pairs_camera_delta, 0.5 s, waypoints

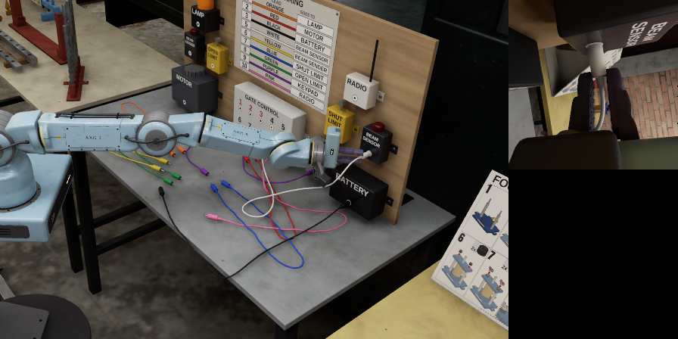R 268 -29 1555, 99 11 -5, 6 -83 -55, 12. Base. Camera 1004, 5 -84 -55

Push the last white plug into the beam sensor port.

position x=+3 y=-4 z=+7 rotation rx=+0.0 ry=-0.6 rz=-0.3 grip=-12 | base forward=+0 left=+0 turn_left=+0.1
